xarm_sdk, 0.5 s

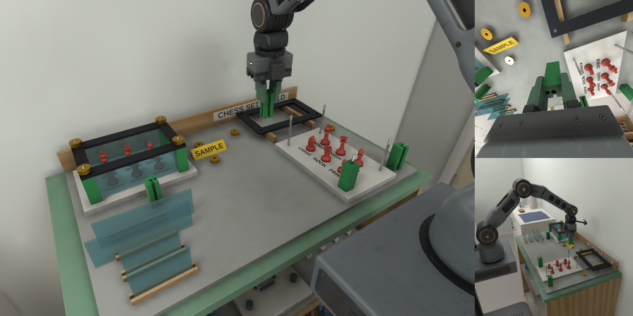R 581 -12 178, 1 1 -100, -16 -99 -1, 25. Base. Camera 11 418 495, 70 -41 -58, -52 -85 -1
arm.set_servo_cartesian([581.0, -11.6, 178.3, -179.7, -0.3, -9.3])
arm.set_gripper_position(225)
base.move(0.0, 0.0, 0.0)

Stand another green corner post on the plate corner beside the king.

arm.set_servo_cartesian([557.0, -125.7, 202.4, -179.7, -0.5, -3.0])
arm.set_gripper_position(0)
base.move(0.1, 0.0, 0.0)
